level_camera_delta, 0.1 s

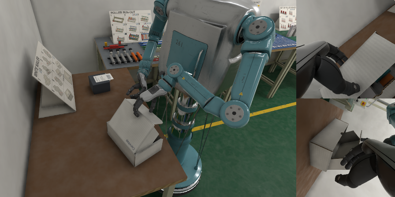R -52 635 824, -73 35 -59, 60 -9 -80, 26, tips 15 26 125, 21 67 125, 4 67 125. L 19 579 637, -16 98 -9, 84 18 52, 61, tips 15 -9 124, 21 -85 125, 4 -84 125. Base. Camera 766, 4 62 78, 100 -7 0

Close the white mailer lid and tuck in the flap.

R482500545481514487500t500499499i500500500m500500500 L497513496498500502499t500500500i500501500m500500500 B500500500
